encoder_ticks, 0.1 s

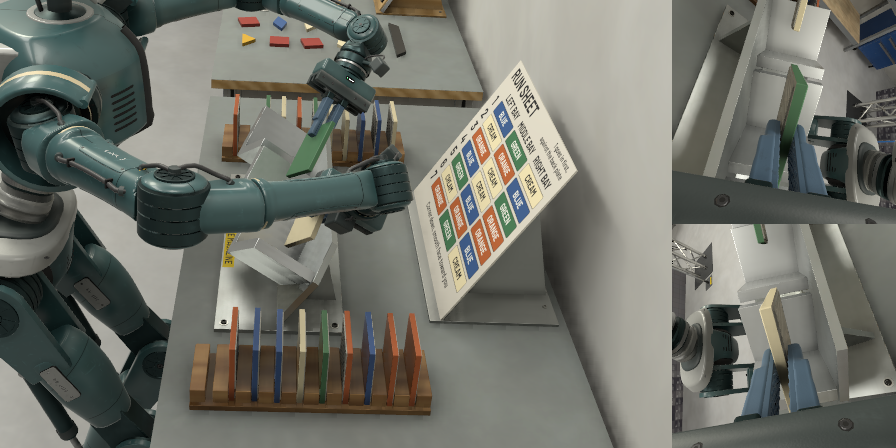R joints 101 52 -106 81 -32 88 -54, 446 -199 205, -39 67 -64, 85 0 -52, 9. L joints 95 36 -96 83 146 -76 142, 448 50 216, -40 -68 -62, -84 0 55, 9. Torso joints 380. Base. Camera 376 -1442 982, 6 84 -54, 100 -3 7
3194,2638,845,2974,1686,3046,1439,9,3129,2460,957,2996,3705,1188,3664,9,380,0,0,2048

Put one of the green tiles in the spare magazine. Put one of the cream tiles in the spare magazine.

3149,2624,846,2959,1706,3024,1429,0,3084,2442,957,2990,3703,1230,3654,0,380,0,0,2048
